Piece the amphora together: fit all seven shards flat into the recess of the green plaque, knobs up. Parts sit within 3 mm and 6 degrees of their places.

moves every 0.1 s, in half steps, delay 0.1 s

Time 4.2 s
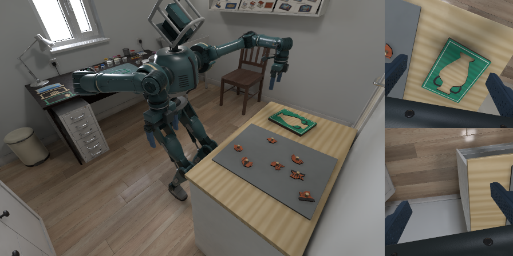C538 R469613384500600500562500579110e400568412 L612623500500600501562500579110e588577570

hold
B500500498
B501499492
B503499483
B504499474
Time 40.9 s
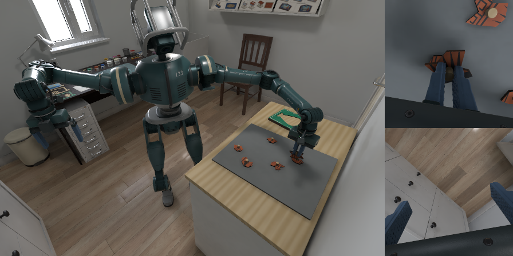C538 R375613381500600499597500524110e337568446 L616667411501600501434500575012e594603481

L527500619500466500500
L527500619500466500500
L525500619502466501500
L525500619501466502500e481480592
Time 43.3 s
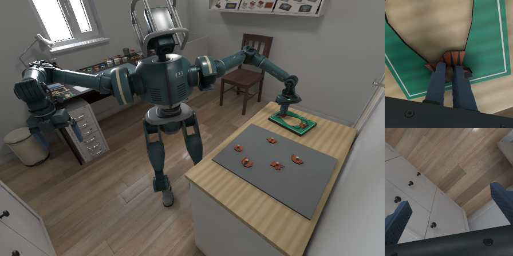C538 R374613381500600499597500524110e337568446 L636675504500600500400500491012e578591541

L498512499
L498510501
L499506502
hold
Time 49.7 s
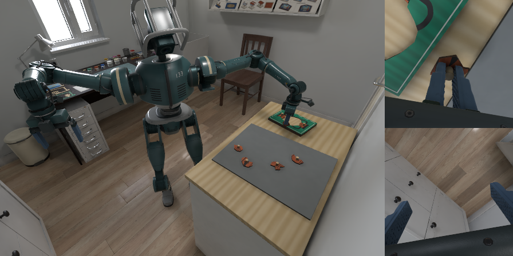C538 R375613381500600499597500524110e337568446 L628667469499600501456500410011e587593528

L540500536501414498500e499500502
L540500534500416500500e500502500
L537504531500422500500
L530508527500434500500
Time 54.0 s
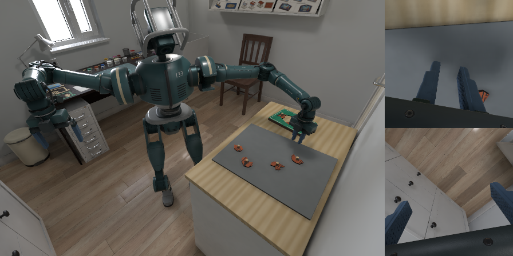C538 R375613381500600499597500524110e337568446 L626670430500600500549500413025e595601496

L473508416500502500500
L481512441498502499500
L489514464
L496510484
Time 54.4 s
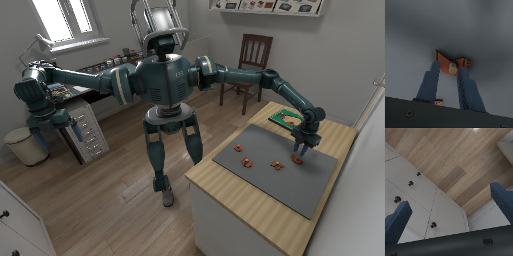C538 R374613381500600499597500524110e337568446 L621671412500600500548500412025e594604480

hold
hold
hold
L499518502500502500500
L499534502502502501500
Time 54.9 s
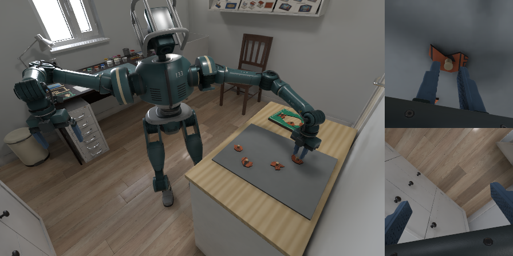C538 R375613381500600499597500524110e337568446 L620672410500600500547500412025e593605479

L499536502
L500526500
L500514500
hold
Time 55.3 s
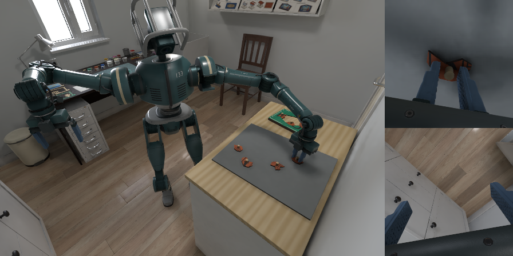C538 R375613381500600499597500524110e337568446 L620679410500600501547501412025e593607477

hold
L499502502500500500475
hold
L500502500
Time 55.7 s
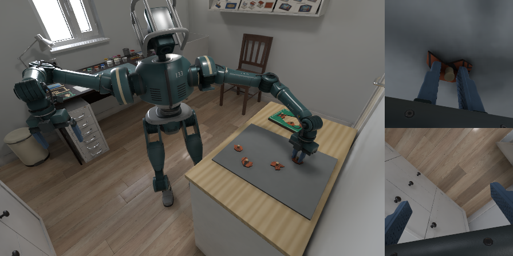C538 R374613381500600499597500524110e337568446 L620679410500600500547501412019e593607477

hold
hold
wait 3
L500492500
L502480501
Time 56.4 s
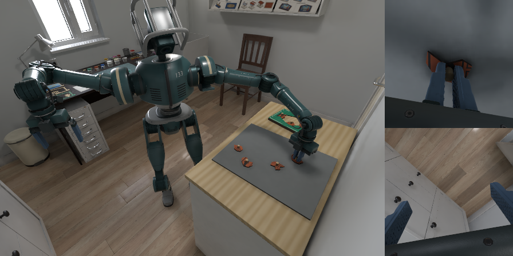C538 R374613381500600499597500524110e337568446 L620679410500600501547501412012e593607477

L504468507500508500500
L508464517500520500500
L516462533500538500500
L522462549500556500500
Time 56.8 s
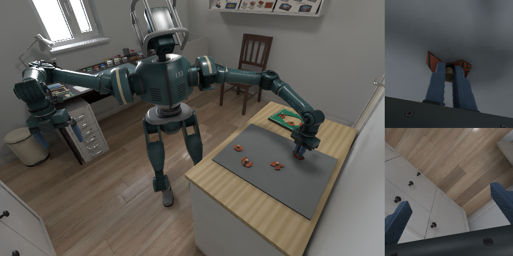C538 R374613381500600499597500524110e337568446 L621672413500600500537501407012e593605480

L528470564500570500500
L532482571499580502500
L533492575499584502500
L533498575500586500500
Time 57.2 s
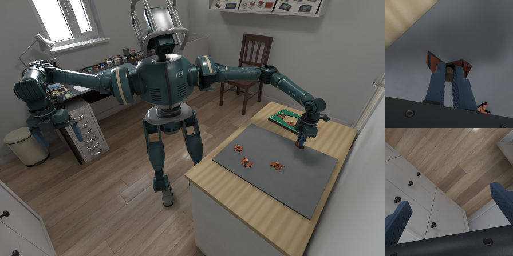C538 R374613381500600499597500524110e337568446 L628667427499600501484500401012e595602491

L533500575500586500500
L534500574498584499500
L534500574498584499500
L533500575500586500500
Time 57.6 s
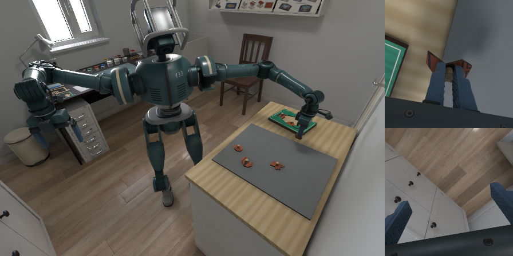C538 R375613381500600499597500524110e337568446 L635667443499600500429500430012e594600503

L533500575500586500500
L534500574500586500500
L533500575501584498500
L533502575500584500500e490496535
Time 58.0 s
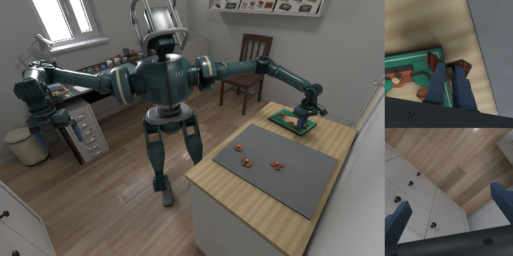C538 R375613381500600499597500524110e337568446 L642667459499600501401499486012e593597512

L533500575500586500500e491498533
L534500574500586500500e493498527
L534500574500586500500
L532502573500584500500
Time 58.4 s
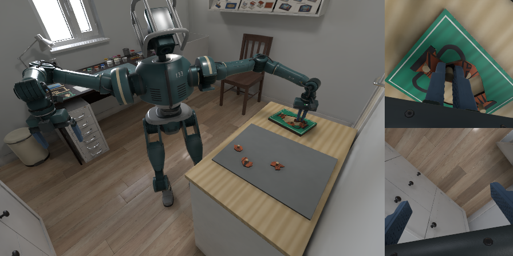C538 R374613381500600499597500524110e337568446 L649667476499600501412499548012e591596519

L530504566500576500500
L526506557500566500500
L518512540500548500500
L512516524501530498500
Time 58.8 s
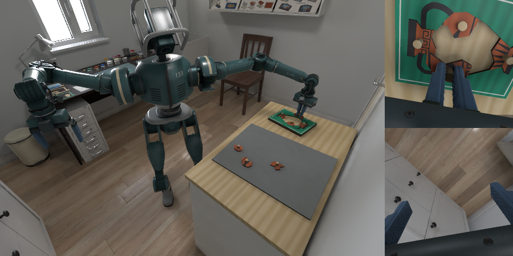C538 R375613381500600499597500524110e337568446 L655668489499600501448499585012e590595521

L505522512501514498500
L501526502500504500500
L500526500
L500522500
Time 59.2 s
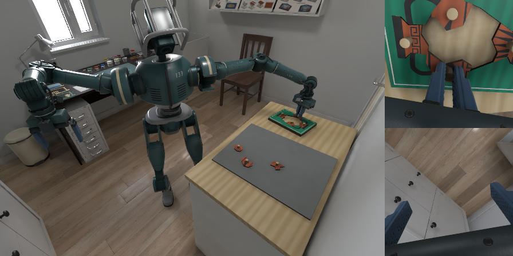C538 R374613381500600499597500524110e337568446 L656673491499600501456499590012e590596520

L500512500
hold
L500500500
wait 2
L500502500
L499506498501502498500
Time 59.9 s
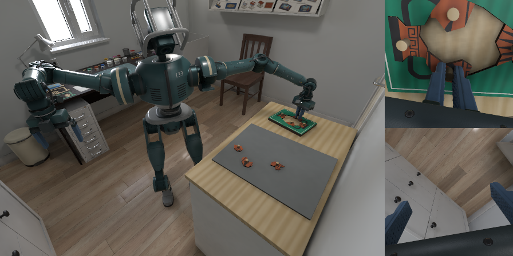C538 R375613381500600499597500524110e337568446 L656675491499600501456499590012e591596519

L499510498
L500510500501500498500
L502508501
L504506501
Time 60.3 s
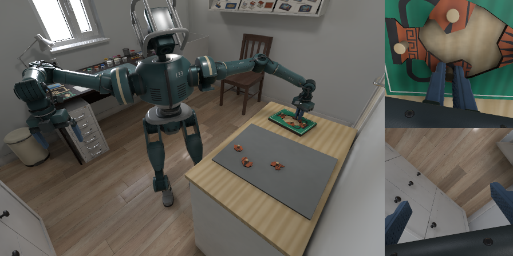C538 R375613381500600499597500524110e337568446 L656677491501600501457499590012e591596519

hold
hold
hold
L502498501500500500514
hold
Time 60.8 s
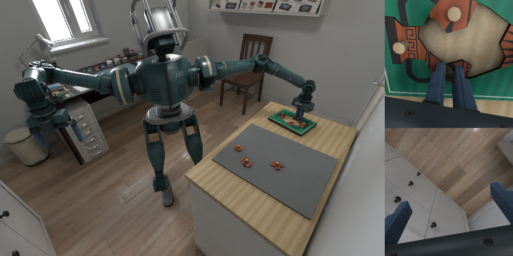C538 R374613381500600499597500524110e337568446 L656677491501600501457499590012e591596518

hold
hold
L499498498
L498486499
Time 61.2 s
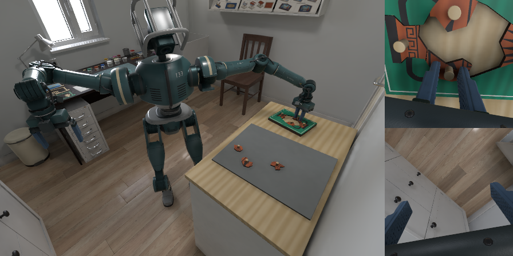C538 R375613381500600499597500524110e337568446 L656677491501600501457499590026e591597518

L498472499
L489468495
L475472485e490496528
L453480475
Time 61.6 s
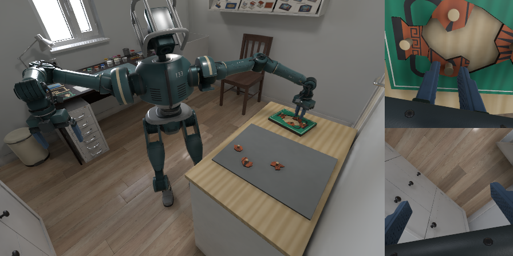C538 R375613381500600499597500524110e337568446 L655672491501600501457499590026e590595521

L430490462
L411496453
L401498444
L396500442498498501500e487494523
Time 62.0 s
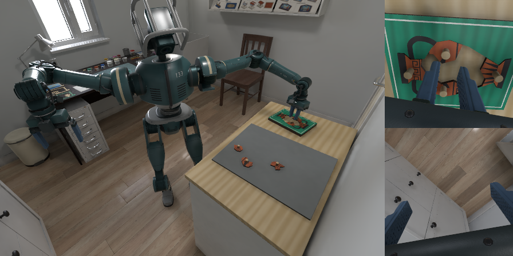C538 R375613381500600499597500524110e337568446 L641670483501600501457499590026e586593529

L394500442e488498520
L393500444
L393500444
L394500442
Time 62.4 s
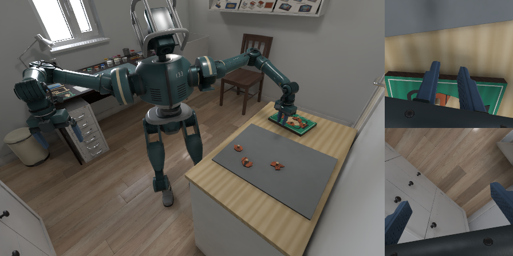C538 R374613381500600499597500524110e337569446 L619670471501600500456500590026e584591533

L394502442
L394500442
L394500442499498502500
L394500442
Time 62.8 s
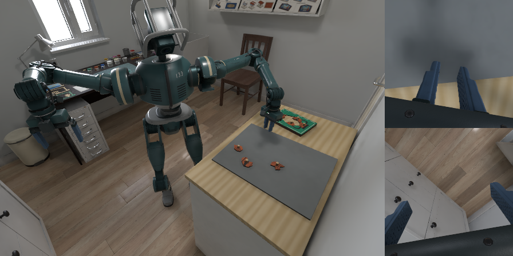C538 R374613381500600499597500524110e337568446 L596670458501600500456500590026e586591528

L396500442
L396500442
L395502444
L406504449499498502500
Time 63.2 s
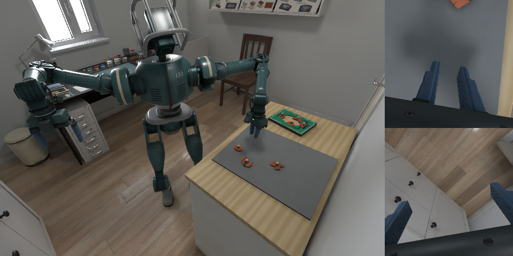C538 R375613381500600499597500524110e337568446 L573669445501600500455500589026e592596515

L421506456e514524417
L442512468
L464514480
L483512493
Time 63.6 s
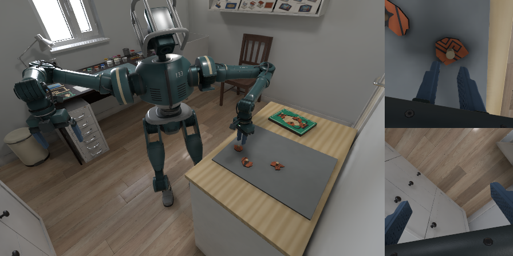C538 R375613381500600499597500524110e337568446 L556671435501600500455500589026e595602498

hold
L500500500
hold
L500502500
L501518498
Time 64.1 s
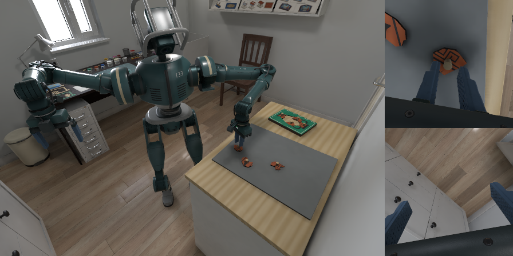C538 R375613381500600499597500524110e337568446 L554672435500600500455500589026e595603495

L501534498502500499500
L501534498
L501524498
L500512500
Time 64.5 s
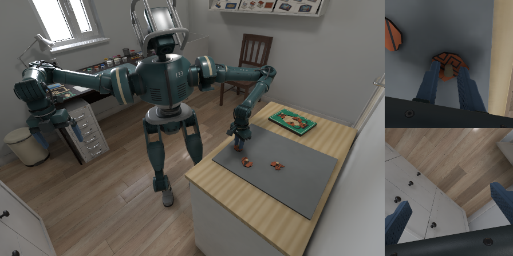C538 R375613381500600499597500524110e337568446 L554678434501600501455500589026e595604493

L502504501
hold
L500502500500500500475
hold
hold
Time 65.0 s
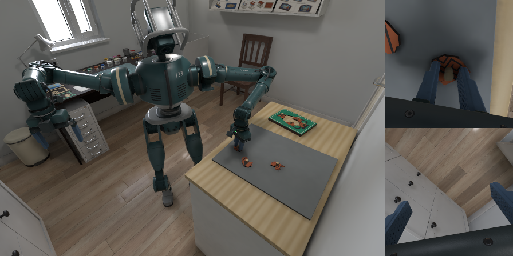C538 R374613381500600499597500524110e337568446 L554679434501600501455500589026e595605493

hold
hold
hold
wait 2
L502492501
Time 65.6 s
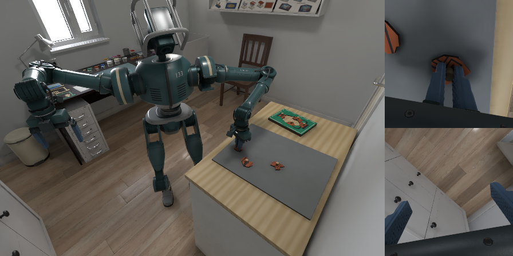C538 R374613381500600499597500524110e337568446 L554679434501600501455500589011e595605493

L504480501
L511468507500494500500
L522464517500484500500
L544462529500468500500
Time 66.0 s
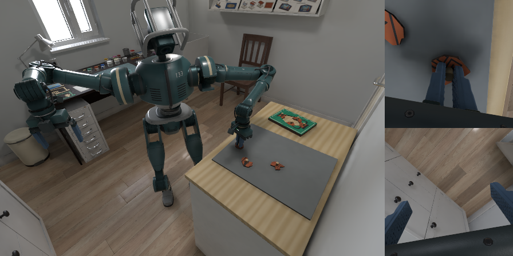C538 R374613381500600499597500524110e337568446 L555674435501600501452500588011e595604495

L567464543500454500500
L584470556500444500500
L595480563500436500500
L599492564500432500500
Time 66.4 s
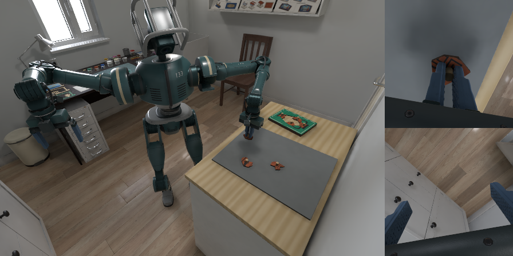C538 R375613381500600499597500524110e337568446 L570667445500600501424500565011e593597512

L599498564500432500500e468480580
L598500566501432498500e467488566
L599500564501432498500e471488554
L600500567500432500500e474488543
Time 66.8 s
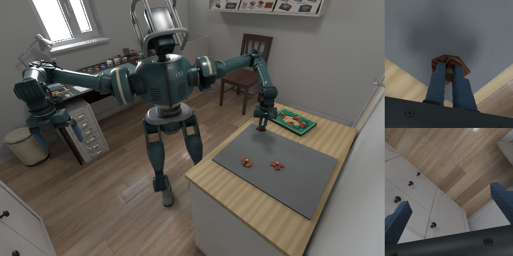C538 R375613381500600499597500524110e337568446 L592667460500600501402500518011e586592530

L599500564500432500500e478490535
L599500564501432498500e482492526
L599500564501432498500e489500516
L600500567501432498500
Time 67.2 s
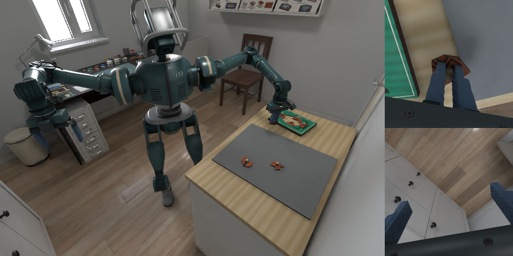C538 R375613381500600499597500524110e337569446 L613667474500600501405500467011e581590537

L597502564501434498500
L587504559501440498500
L576506548500448500500
L555512534500462500500
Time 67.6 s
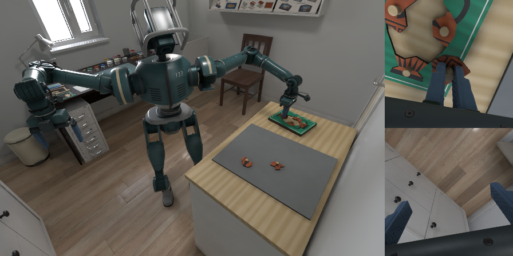C538 R375613381500600499597500524110e337568446 L633667487500600501431501428011e581590537

L532518521501478498500e506510491
L514522510501490498500
L503526503
L500526500
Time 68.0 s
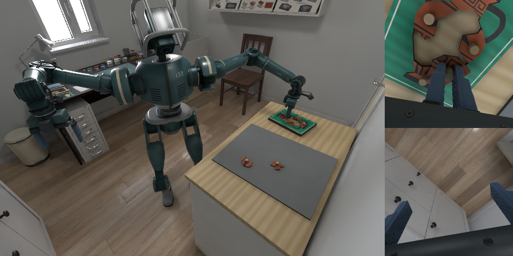C538 R374613381500600499597500524110e337568446 L639671492500600501443501418011e583592535

L500522500
L501512498
hold
hold
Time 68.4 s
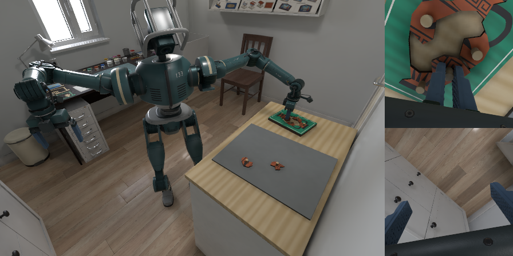C538 R375613381500600499597500524110e337568446 L639675491500600501443501418011e584592533

hold
L500502500
L500506500499500502500
L500510500
L500510500
L498508499
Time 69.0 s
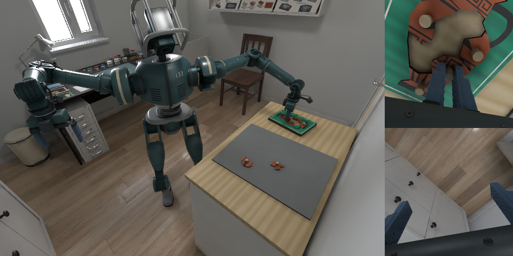C538 R375613381500600499597500524110e337568446 L639676491500600501443500418011e584593533

L496506499
hold
hold
hold
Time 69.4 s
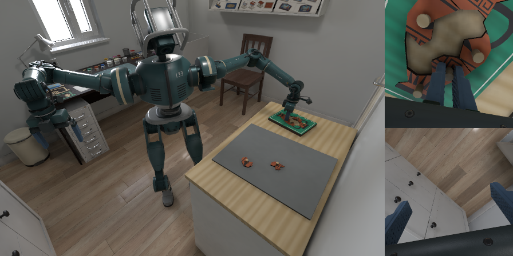C538 R375613381500600499597500524110e337568446 L639677491500600501443500418011e584593533

hold
L498498499500500500514
hold
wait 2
L502498501
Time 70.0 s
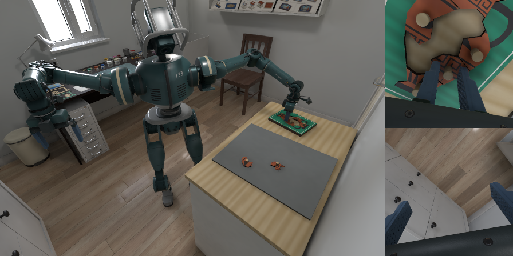C538 R374613381500600499597500524110e337568446 L638677491500600501443501418025e584593533

L500486500
L498474499
L494468490500502500500
L488470476500504500500
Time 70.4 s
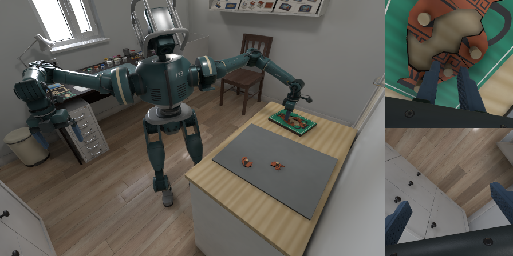C538 R375613381500600499597500524110e337568446 L638674491500600501443500418025e584592534

L475482454500506500500
L465492432499510502500e511510484
L456496411499514502500
L450496401500514500500
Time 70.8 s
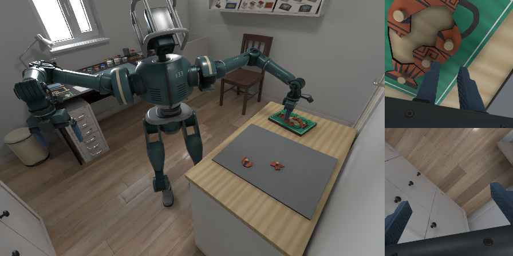C538 R374613381500600499597500524110e337568446 L634670482500600500439500421025e584592533

L447498398500514500500
L447500398500514500500
L447502398500514500500
L447500396500516500500
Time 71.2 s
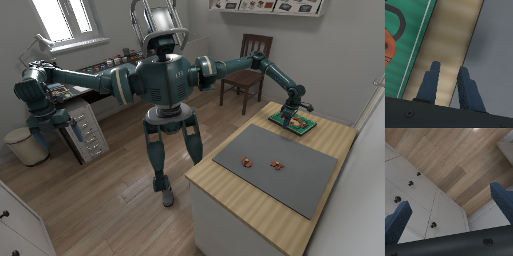C538 R374613381500600499597500524110e337568446 L623669460500600501431500428025e589594523

L447498396498516501500
L447500398498514499500
L447500398500514500500
L447500396500514500500
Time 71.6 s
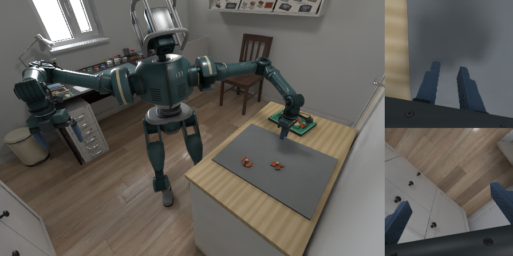C538 R375613381500600499597500524110e337568446 L611670438500600500423500436025e594598509

L447500396498514499500e506514410
L448500401498514499500
L454502409498514499500
L459508422500512500500
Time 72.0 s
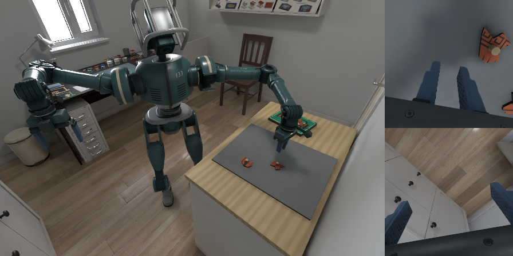C538 R375613381500600499597500524110e337568446 L600669416500600500417500445025e595602489

L472512445500508500500
L482514466500506500500
L492510485
hold
